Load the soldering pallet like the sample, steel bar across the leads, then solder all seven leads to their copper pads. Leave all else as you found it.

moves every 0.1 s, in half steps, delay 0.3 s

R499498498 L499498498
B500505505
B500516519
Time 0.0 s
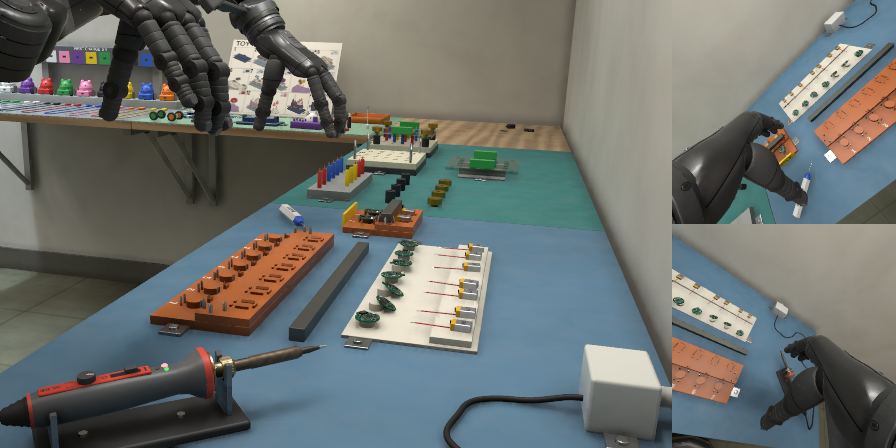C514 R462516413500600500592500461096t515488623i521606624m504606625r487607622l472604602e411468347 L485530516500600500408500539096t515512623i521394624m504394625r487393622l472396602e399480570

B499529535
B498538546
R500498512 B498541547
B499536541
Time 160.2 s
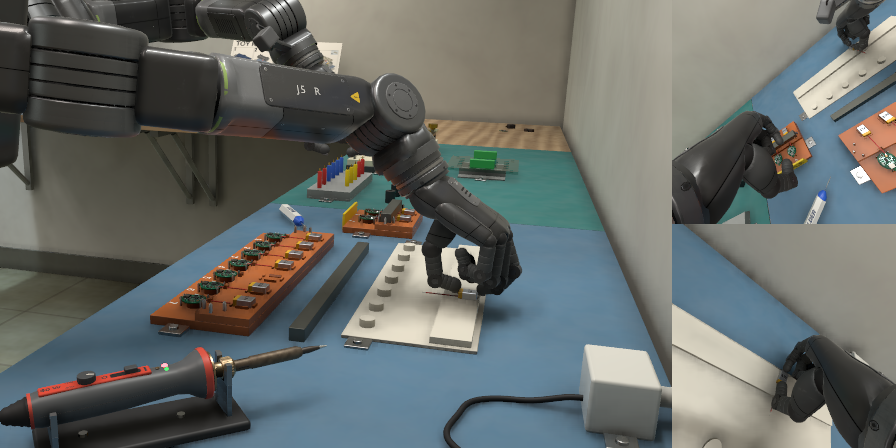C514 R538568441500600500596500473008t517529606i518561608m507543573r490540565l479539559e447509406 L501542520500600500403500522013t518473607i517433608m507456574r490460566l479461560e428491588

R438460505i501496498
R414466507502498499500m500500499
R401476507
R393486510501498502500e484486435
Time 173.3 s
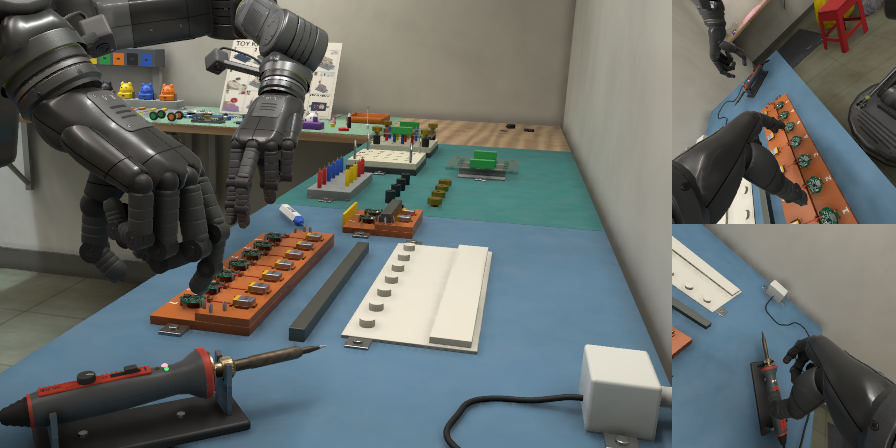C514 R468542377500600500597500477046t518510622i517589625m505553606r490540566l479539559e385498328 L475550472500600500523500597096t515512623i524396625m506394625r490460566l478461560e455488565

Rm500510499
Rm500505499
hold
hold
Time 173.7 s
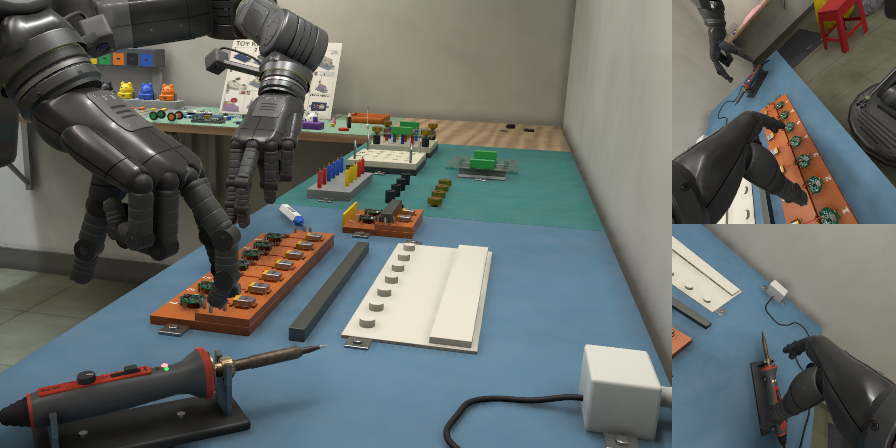C514 R468542377500600500597500477096t516489623i524604625m506604626r490540566l479539559e385498328 L475550472500600500523500597096t515512623i524396625m506394625r490460566l478461560e455488565

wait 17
R515502531t499505501i500499500m500499500 L516496505500474500500t500496501i500501500m500501500
R532506562t499512502i500493501m500494500 L535496510500446500500t500489502i500506501m500507500
R547512584t500517501i500489500m500488500e596494536 L549500514500430500500t500484501i500511500m500512500e485474515
R551518591t500514501m500488500e601496544 L554506515499422498500t500487500m500512500e486466508
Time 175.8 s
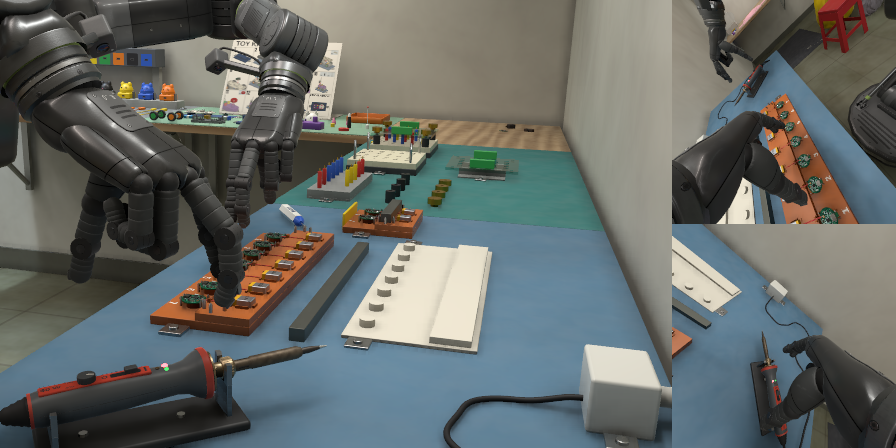C514 R468543377500600500597500477096t515488623i524604625m506606625r490540566l479539559e385498328 L476550472500600500522500598096t515512623i524396625m506394625r490460566l478461560e455488565

R549522592t500511500m500488500e600502552 L555508513499420498500t500490500i500504498m500512500e492464498
R548526590t500511500i500494499m500488500e594510557 L552510512500420500500t500490500i500506499m500512500e501482493
R547528588t500513500i500489500m500488500e588512563 L554512511500418500500t500486500i500511500m500512500e509500491
R547530588t500511500i500488500m500488500e581514567 L555514513499418498500t500488500i500512500m500512500
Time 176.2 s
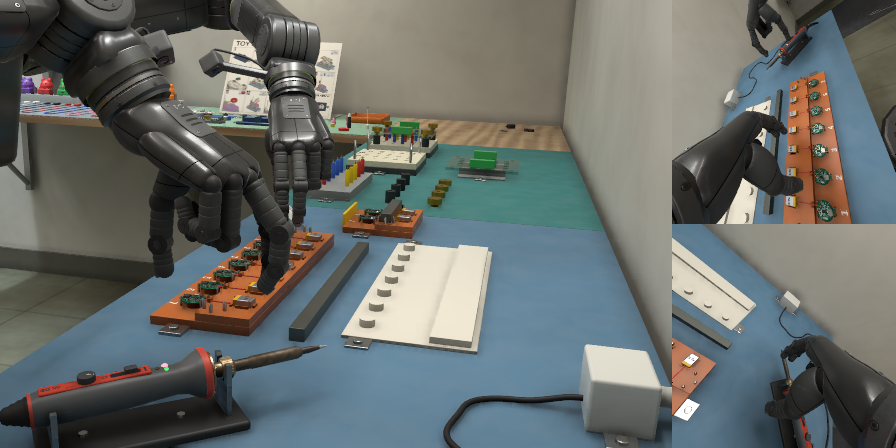C514 R477546394500600500597500477072t515505625i523591626m506594625r490540566l479539559e402497335 L486551475500600500472500596073t515495624i524409626m506406625r490460566l478461560e452484568

R547534588t500509500i500488500m500488500e577520572 L555518513499418498500t500490500i500512500m500512500
R544538583t500509500i500488500m500488500e568522572 L554522511500420500500t500491500i500512500m500512500
R537542571t500502500i500489500m500495500 L549530509502426499500t500498500i500511500m500505500
R528542553t500503500i500495500m500495500 L541536507501438497500t500497500i500505500m500505500
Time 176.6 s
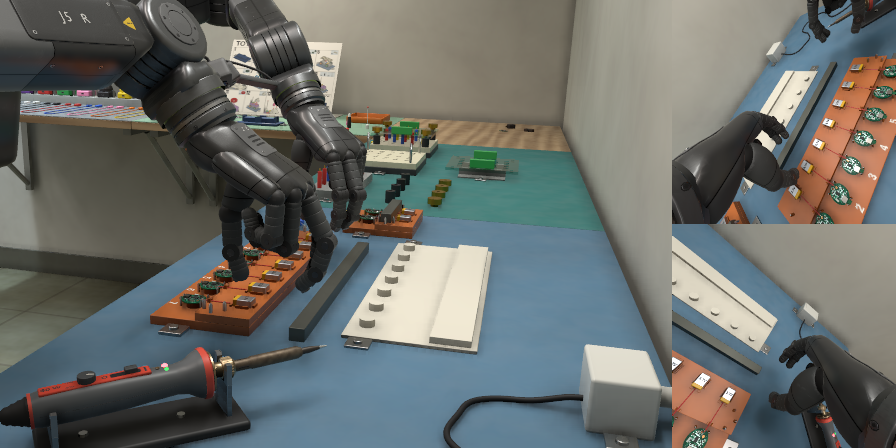C514 R487552412500600500597500477045t515519625i523580625m506578626r490540566l479539559e421499348 L498554477500600500425500566045t515481625i524420625m506422626r490460566l478461560e453482565

R516526528t500503499m500498499 L523526503501464497500t500497499m500503499
R503508510t501512497i500496499m500493498r500500498l500500499 L507508501500486500500t501488497i500504499m500507498r500500498l501499498
Rt500503499i500498499m500498499r501500500l500500501 L497498499t500498500i500502500m500501500r499500500l501500500
Rt501508498i500495499m500496499r500500499l500500499 Lt501492498i499506499m500504499r500500498l500500499
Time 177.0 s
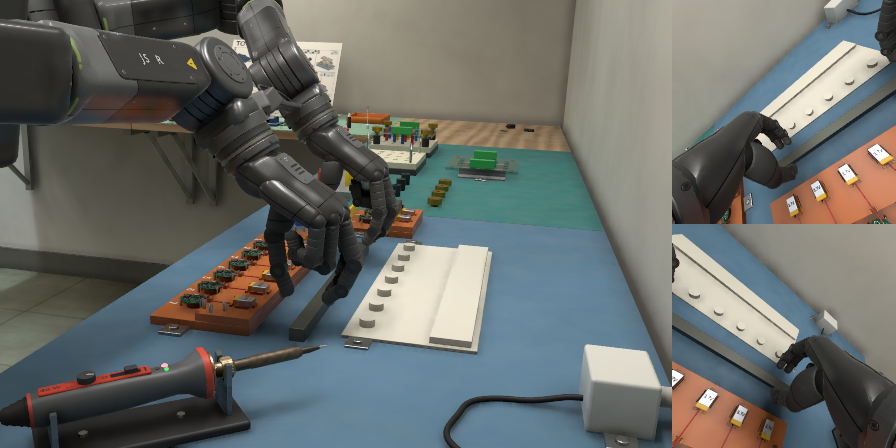C514 R495561426499600500597501477030t515524625i523569625m506569626r490540566l479539559e432504361 L507561479500600500403500525030t515476625i524431626m506431626r490460566l478461560e459485558

R499498498t499495501i500501500m500502501r500500501l500500501 Lt499505501i500499500m500498501r500500501l500500501
Ri500502501
Lm500497501
hold
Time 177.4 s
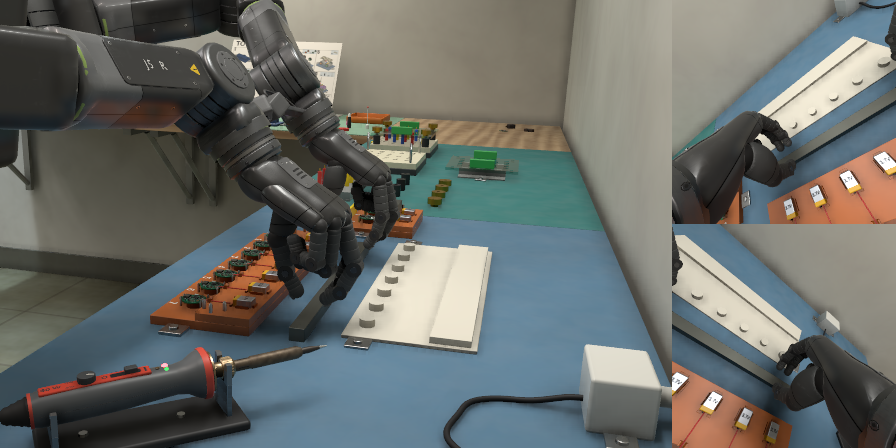C514 R495561426500600500597500477017t516533623i523565624m506565624r490540565l479539559e433505362 L508561480500600500403500523017t516468623i523436625m506436624r490460565l479461559e460486557

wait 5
R498498497
hold
hold
hold
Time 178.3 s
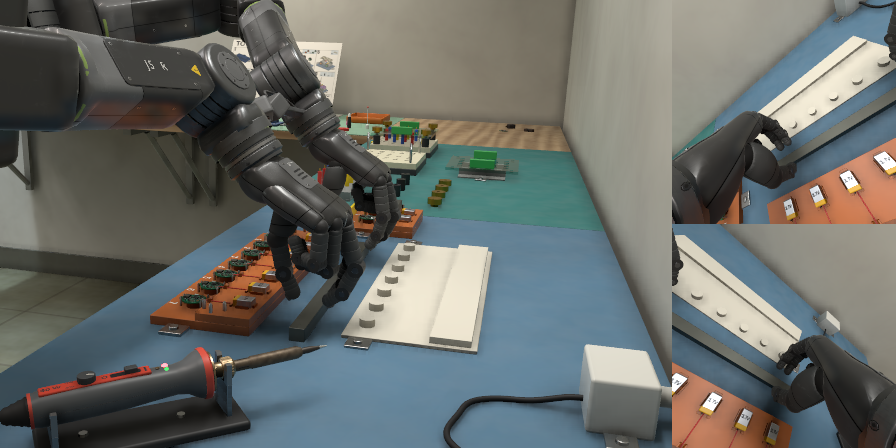C514 R495561426500600500597500477026t515527624i523568625m506567625r490540566l478539560e433505362 L508561480500600500403500523026t515474624i524433625m506433625r490460566l479461560e460486557

R496510497 L498510497
R496522497 L498520497
R496526497 L498524497
R499518498 L499516498
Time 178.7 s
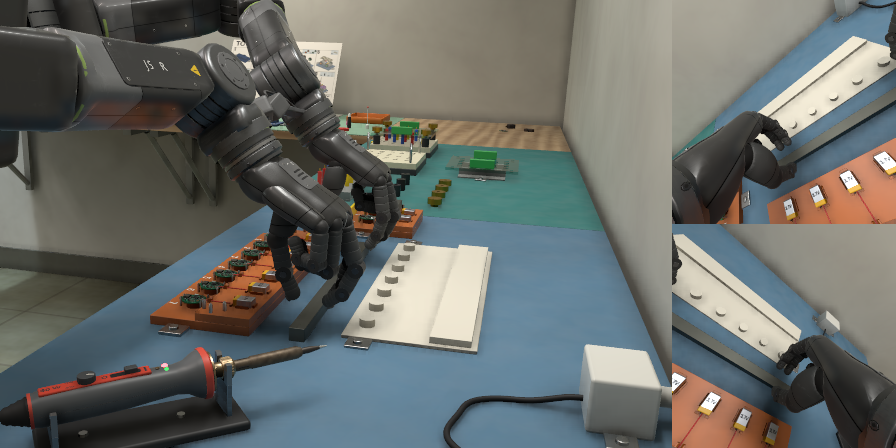C514 R495561426500600500597500477026t515527624i523568625m506567625r490540566l478539560e433505362 L508561480500600500403500523026t515474624i524433625m506433625r490460566l479461560e460486557

R497510499 L499508498
R497504499 L498504501
hold
hold
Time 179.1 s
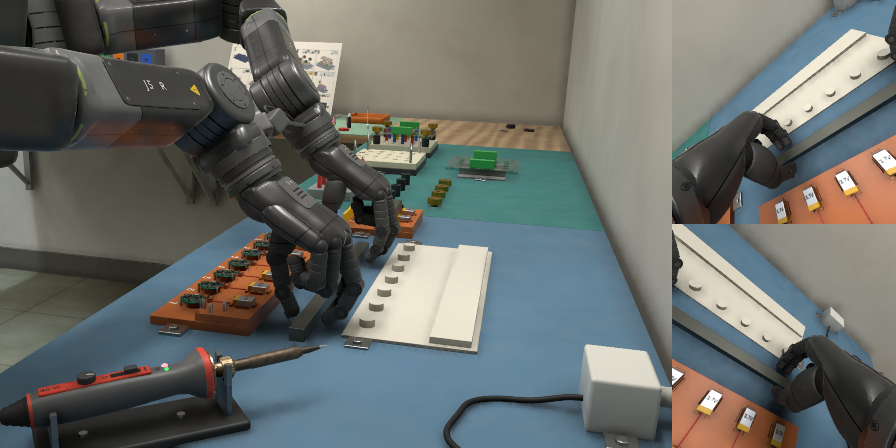C514 R495566426500600500597500477026t515527624i523568625m506567625r490540566l478539560e433508362 L508566479500600500403500523026t515474624i524433625m506433625r490460566l479461560e461488556

hold
Rt500504500i500495500m500496500 Lt500496500i500504500m500505500
hold
Ri500494500m500495500 Lt500496500i500504500m500505500
Rt500503500i500494500m500495500 Lt500496500i500504500m500505500
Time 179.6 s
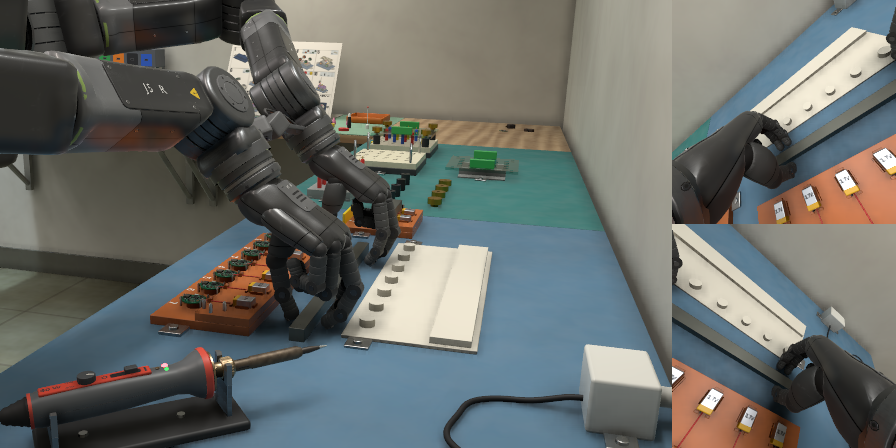C514 R495567426500600500597500477025t515527624i523568626m506567625r490540566l478539560e433508362 L508567479500600500403500523026t515474624i524433625m506433625r490460566l479461560e461489556

Rt500503500i500494500m500496500 Li500504500m500505500
Rt500501500i500494499m500495500 Lt500501500i500504500m500505500
Ri500498499m500499500 Li500504500m500500499
Rt501511497i499494498m500496498r500500499l501500499 Lt500499500i500501500m500502499
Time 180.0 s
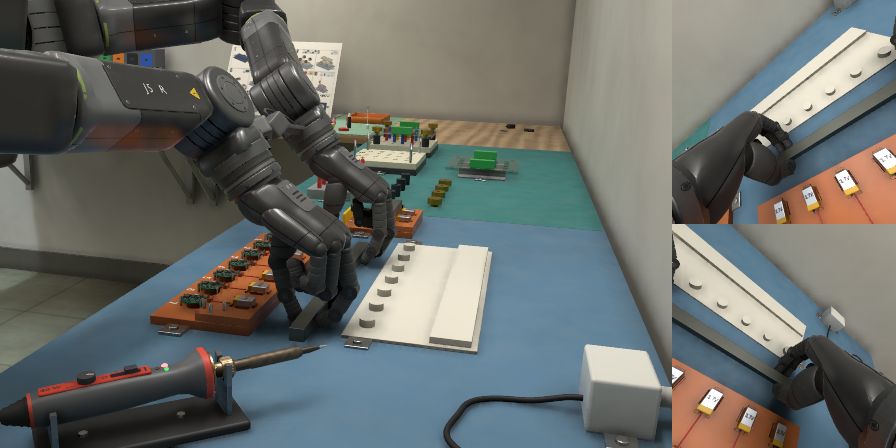C514 R495567426500600500597500477015t515531624i524560626m506561625r490540566l478539560e433508362 L508567479500600500403500523015t515469624i524439625m506440626r490460566l479461560e461489556

Rt502522492i498490496m500492495r500500497l501500497 Lt501488497i499504498m500506497r500500499l500500499
Rt503528489i497486495m499488494 Lt502478493i498509496m499511495r500500497l500500497
Ri497486494r500500497l501500497 Lt503472489i498513495m499515493l501500497
Ri497485494m499488494r500500497l501500497 Lr500500497
R497494499 L497494499r500500497l501499498
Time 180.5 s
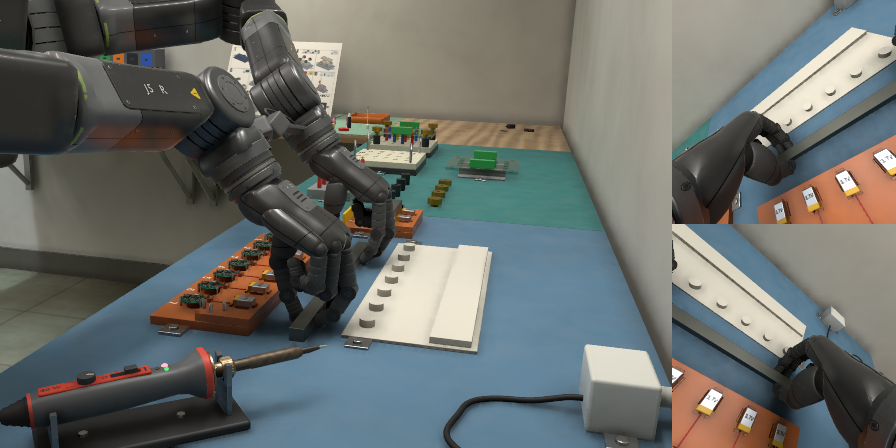C514 R495567426500600500597500477011t515532624i524558626m506559625r490540565l479539559e433508362 L508567479500600500403500523013t515469624i524441625m507441625r490460566l479461559e461489556

R497488499r500500497l500500498 L497488499l500500498
R496476500 L495474498r500500497l500500498
R490460503r500501497l500500498e502474499 L491458500r500500497l500500498e493476504
R476448507 L475448505e486470512
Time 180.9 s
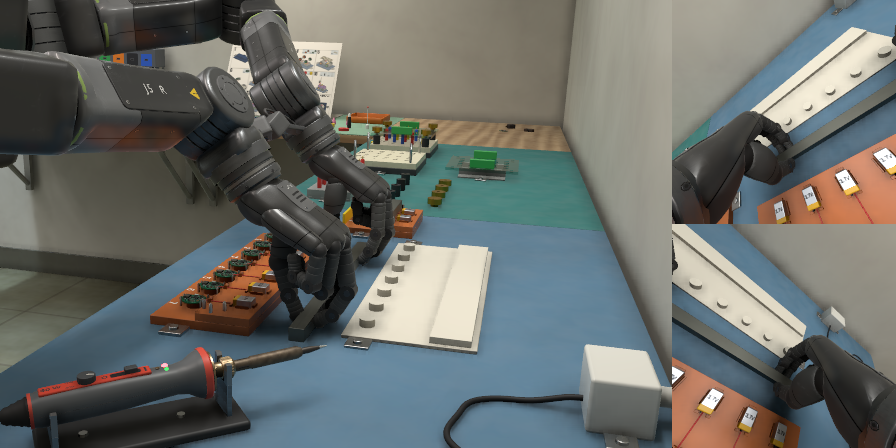C514 R495567426500600500597500477010t514533624i523558625m505558625r490540561l479539555e433508362 L508567479500600500403500523010t515467624i524442625m507442625r490460562l479461556e461489556

R454444512 L456444511r500499497l500499498e479470523
R436452517r499501499l500501499 L438452516
R426466523500502500500 L427466520
R428488522 L427488520r499499499l500499499
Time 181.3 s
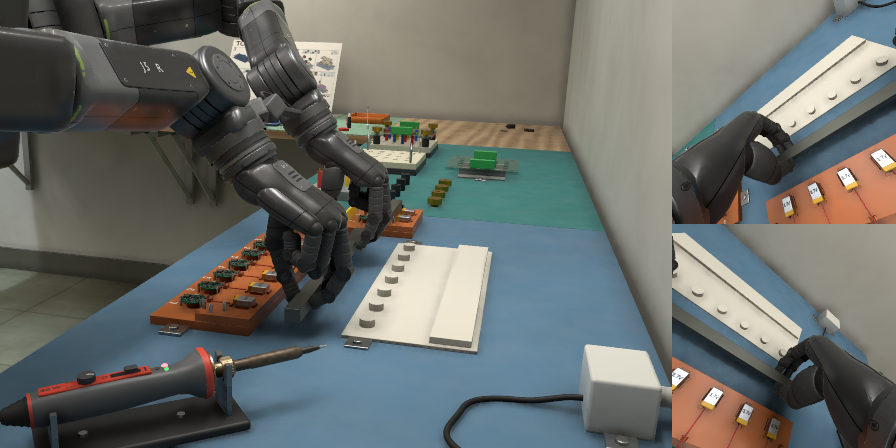C514 R493561426500600500597500477010t514533624i523558625m505558625r491540558l479539553e433504361 L506560480500600500403500523010t515467624i524442625m508442625r491460559l479460553e459485557

R436510520r500501499l500501499 L435508518500502500500
R452518513 L454516512
L477510504r500498499e498500501
L493500499
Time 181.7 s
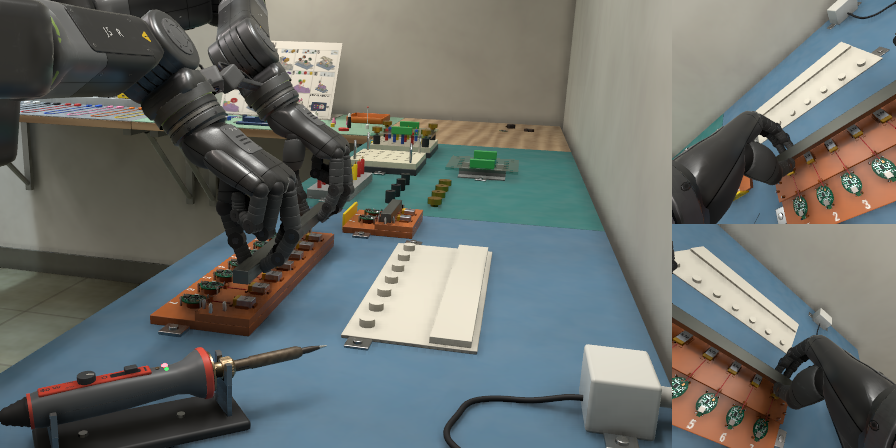C514 R480554430501600500597499477010t514533624i523558625m505558625r490541557l479540552e432501360 L492554484500600500403500523010t515467624i524442625m508442625r490459557l478459552e454483565

hold
hold
hold
hold
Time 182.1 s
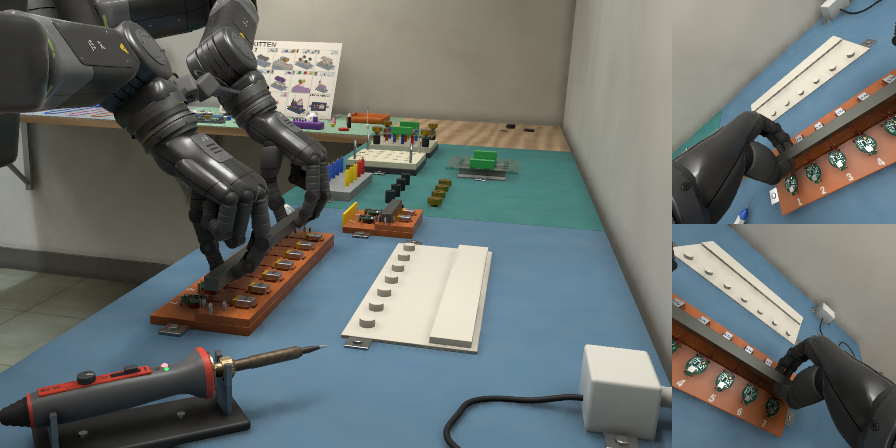C514 R474557432500600500597500477010t514533624i523558625m505558625r490542556l478541551e432503360 L487557486500600500403500523010t515467624i524442625m508442625r490457556l478459551e452484567

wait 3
R498502501 L497502499
R497508502 L497506499
R497512502 L497510499
R497510499 L499510498
R497510499 L499510498t503474489m498515492
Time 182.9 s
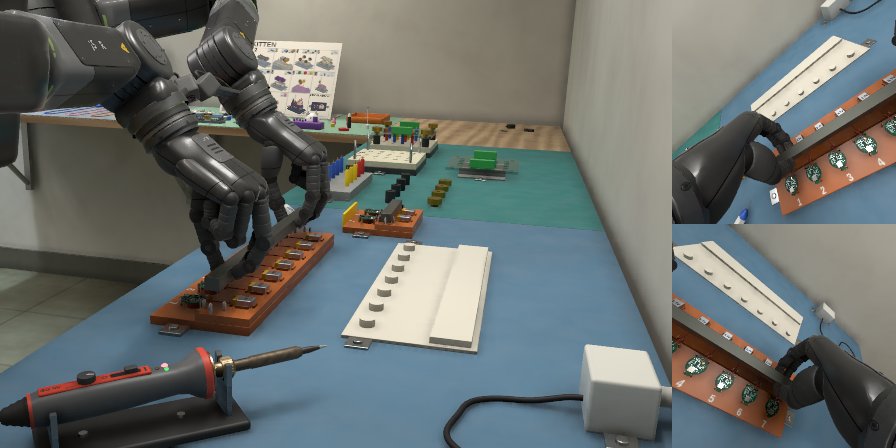C514 R474557432500600500597500476010t514533624i523558625m505558625r490542556l478541551e432503360 L487557486500600500403500523010t515467624i524442625m508442625r490457556l478459551e452484567

R499508498e501500502 L497508499
R497508499 L497508499
R497506499 L496506497
hold
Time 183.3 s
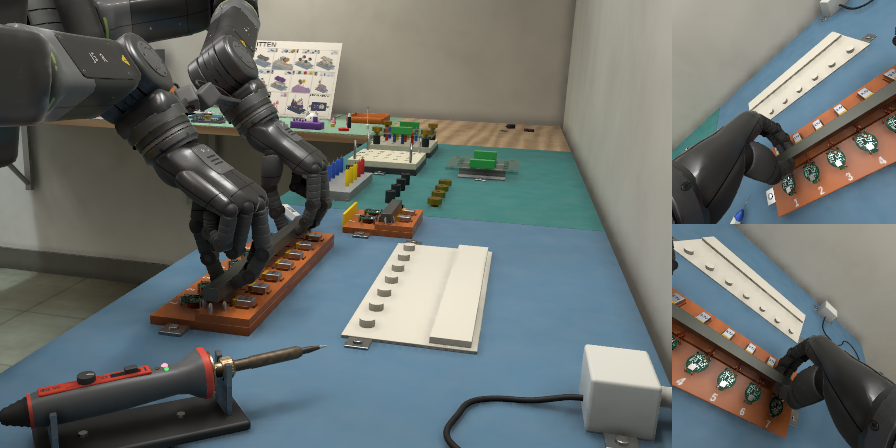C514 R474560432500600500597500476010t514533624i523558625m505558625r490542556l478541551e432505361 L487560486500600500403500523010t515467624i524442625m508442625r490457556l478459551e453486566

L497498499
hold
hold
hold
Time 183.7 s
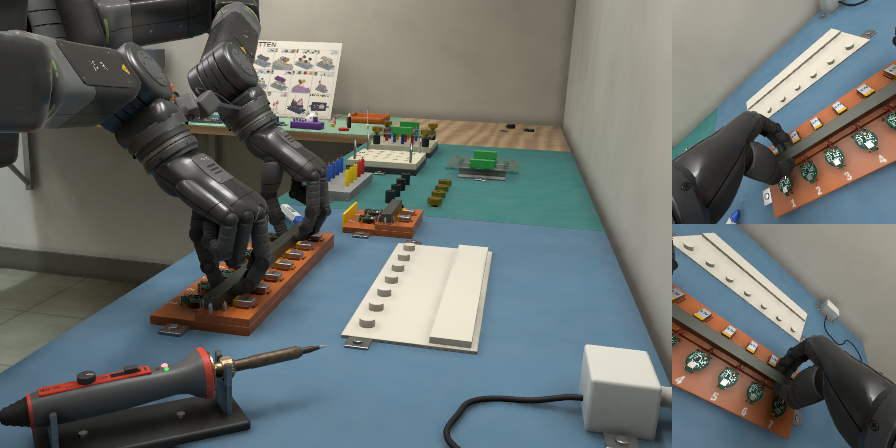C514 R474562432500600500597500477010t514533624i523558625m505558625r490542556l478541551e432506361 L487562486500600500403500523010t515467624i524442625m508442625r490457556l478459551e454487566

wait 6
Li497511496m497516492
hold
hold
hold
hold
hold
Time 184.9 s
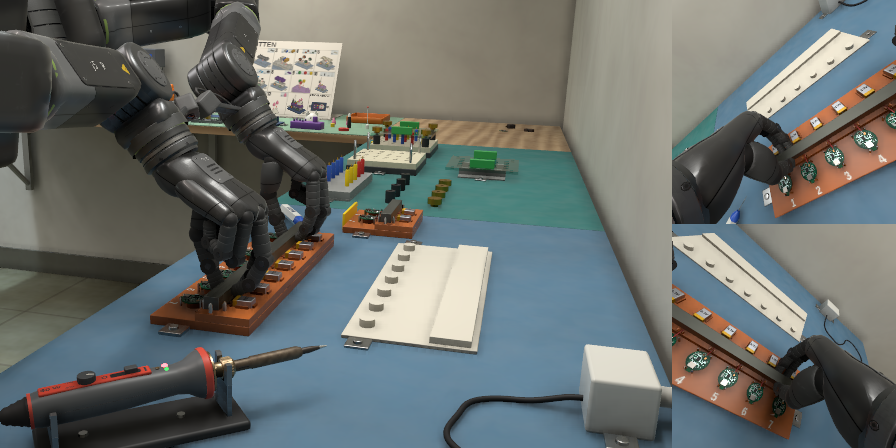C514 R474562432500600500597500477010t514533624i523558625m505558625r490542556l478541551e432506361 L487562486500600500403500523010t515467624i523442625m508442625r490457556l478459551e454487566

R497500499t502515495i499492497m500493497r500501500 L499498498t502485495i499506498m498509496
Rt500501500i500499500m500499500r500500499 Lt500499500i500501500m500501500
Rt500499500i500501500m500501500r500499500 Lt500501500i500499500m500499500
Rt500499500i500501500m500502500r500499500 Lt500501500i500498500m501498500
Rt500498500i500502500m500502500 Lt500501500i500498500m500498500
R499498498t500498500i500503500m500503500r500501500 Lt500502500i500497500m500497500
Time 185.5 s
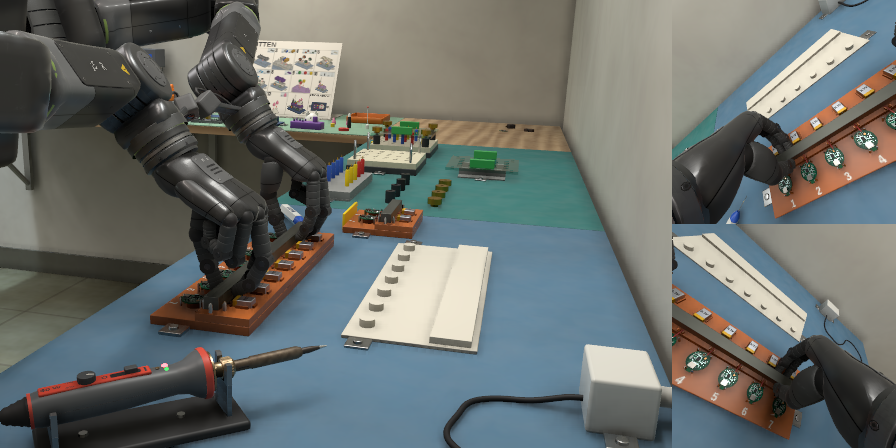C514 R474562432500600500597500477013t514532624i523559626m505559625r490542556l478541551e432506361 L487562486500600500403500524013t515469624i523441625m507441626r490457556l478459551e454487566

Rt500497500i499504500m500504500 L497498499t500503500i500496500m500497500
Rt500498500 Li500497500
Ri500502500m499503500 Lt500501500m500497500r500501502l500501502
Rm500501500
R499494498 L499492498i500498501
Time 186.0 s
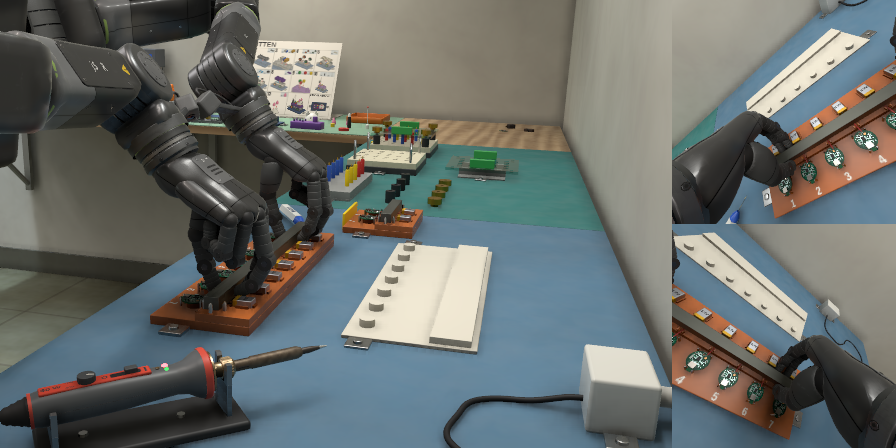C514 R474562432500600500597500477018t514529624i523562626m505563625r490542556l478541551e432506361 L487562486500600500403500523019t515471624i523438625m507438626r490457556l478459551e454487566

R497482499m500499500 L499482498
R497472499 L497456499i500498500
R497468499t501500500i500501500m501500500r500500503l500500503e500490500 L497422499r500500502l501500502e482460508
R496468500500490500500t501496500i500505500m501505500r500499504l500499503e494480490 L497416499t500499500m499500500l500500503
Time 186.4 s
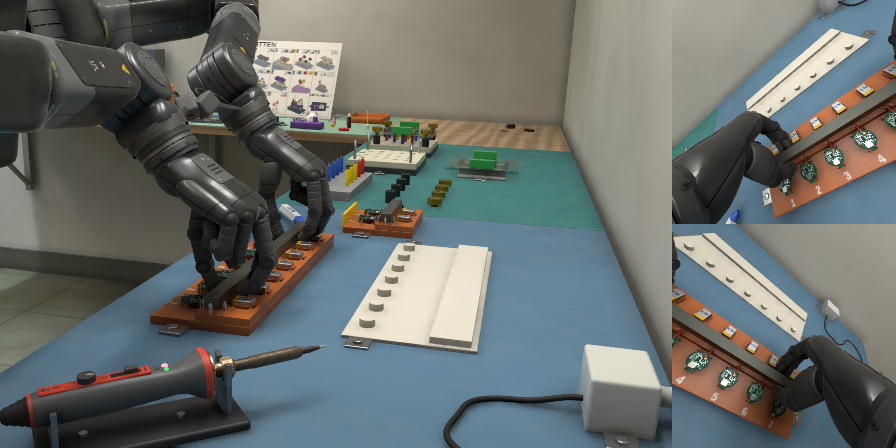C514 R474562432500600500597500477021t514528624i523563625m505565625r490542556l478541551e432506361 L487562486500600500403500523022t515473624i523436625m507435626r490458558l478460553e454487566

R492472498500466500500r500498507l501498506e479476471 L497446499i501500500r500503504l500500503
R487478493500444500500i501504500 Lr500502504l500500503
R483488494500430500500r500499504l500500503 Lr500500503
R481494495500422500500l500500502 Lr500499503
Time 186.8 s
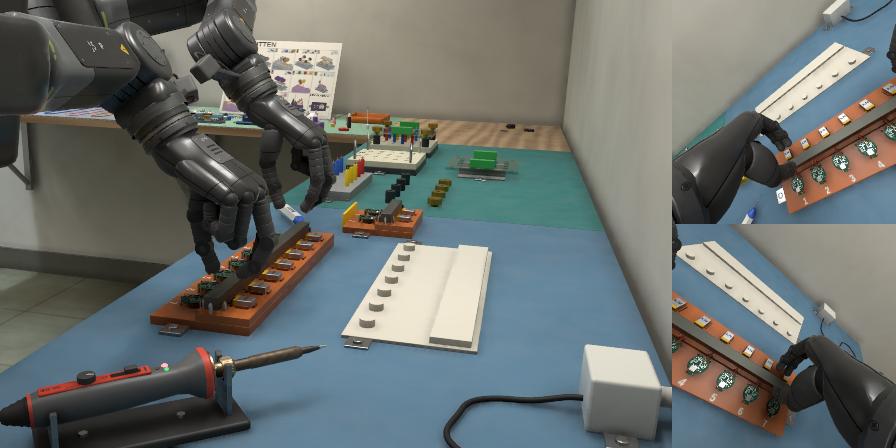C514 R473556432500600500598500479023t515527624i523566626m506565625r490542559l478541553e432503360 L487549486500600499403500523023t515472624i523435625m507435626r490458559l478460555e451480568

R481500495500418500500r500500502l500500502e447496447 Lr500500502l500500501
R481504495502418499500e452494456 Lr500500502
R481506495502418499500m500500501 Lr500501501
R481508495500418500500 Ll501501501
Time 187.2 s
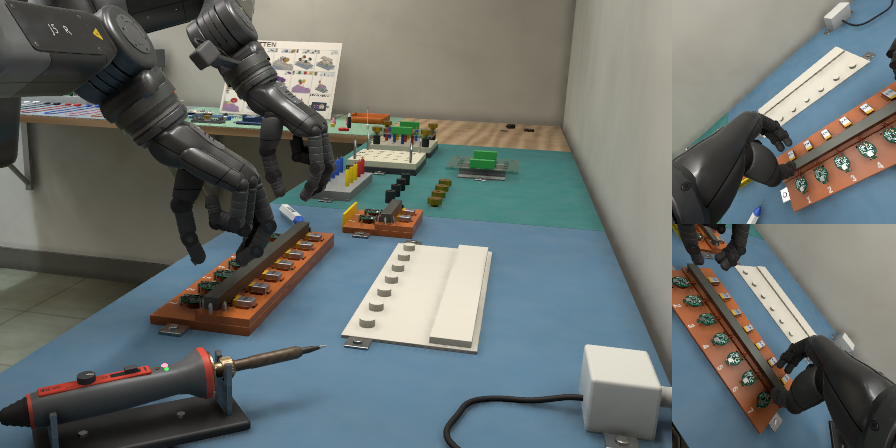C514 R471554432500600499597500524030t515524624i524569626m506569625r490540564l478539558e423501350 L487547486500600500403500523022t515472624i524435625m506435626r490459564l478460558e450480568

R483512494500418500500 Lr500500501
R483518494500422500500
R484526495502428499500
R487524498502446499500
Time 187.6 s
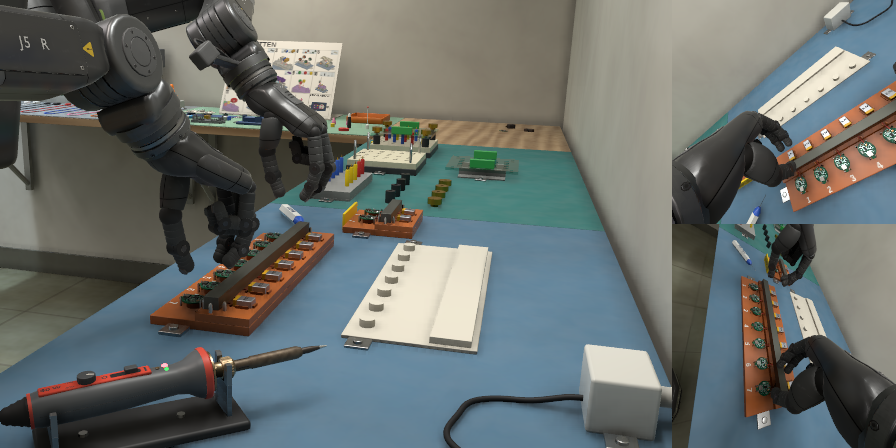C514 R467555431500600500569500573030t515524624i524570626m506569626r490540566l479539559e416500343 L487547486500600500403500523022t515472624i524435625m506435626r490460566l478460559e450480568

R493514499500470500500
R496502500500490500500
hold
hold
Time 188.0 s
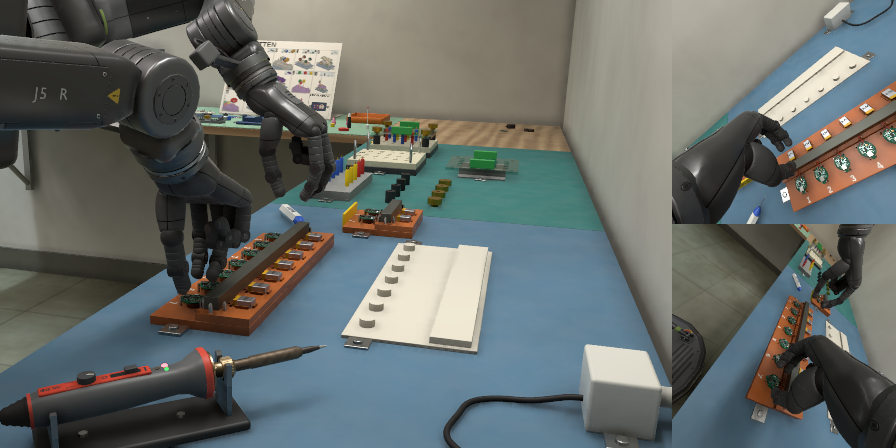C514 R464560430500600500527499596030t515524624i524570626m506569626r490540566l479539559e415505343 L487547486500600500403500523022t515472624i524435625m506435626r490460566l479461559e450480568

hold
hold
hold
hold
hold
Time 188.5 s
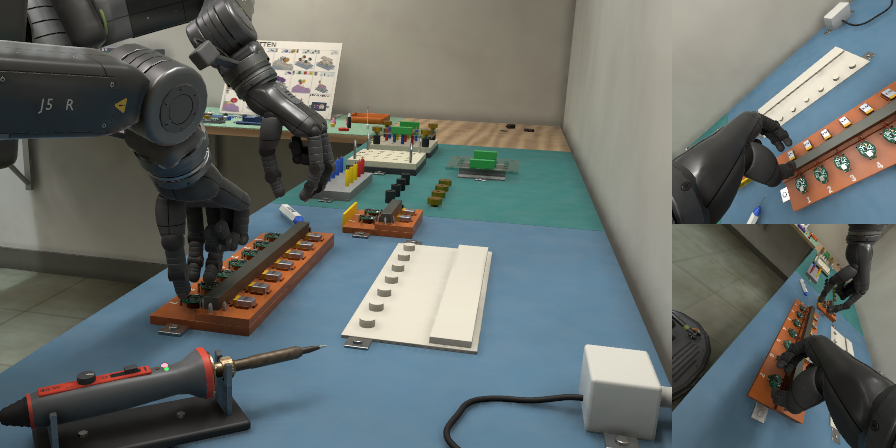C514 R464560430500600500523499597030t515524624i524570626m506569626r490540566l479539559e416505343 L487547486500600500403500523022t515472624i524435625m506435626r490460566l479461559e450480568

R494506501
R492514502
R493518504
R497514502
R498510501
R500504500
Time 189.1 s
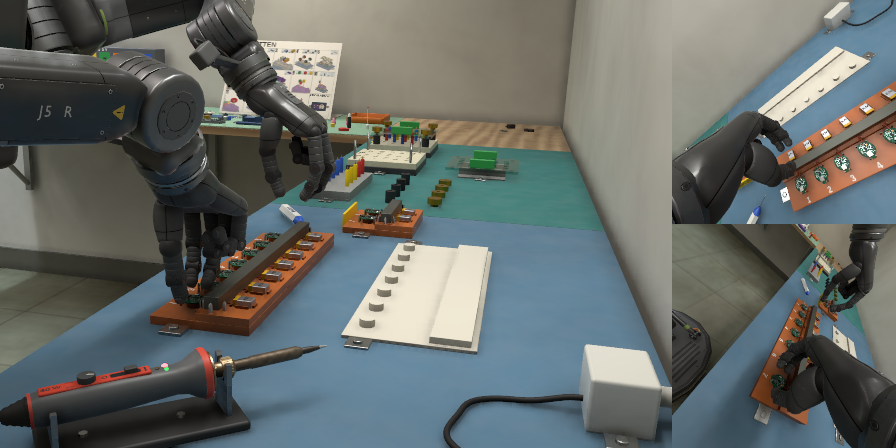C514 R463562430500600500523500597030t515524624i524570626m506569626r490540566l479539559e416506343 L487547486500600500403500523022t515472624i524435625m506435626r490460566l479461559e450480568

R499500503
R500500504
Rm501501500
R499498503m501503500
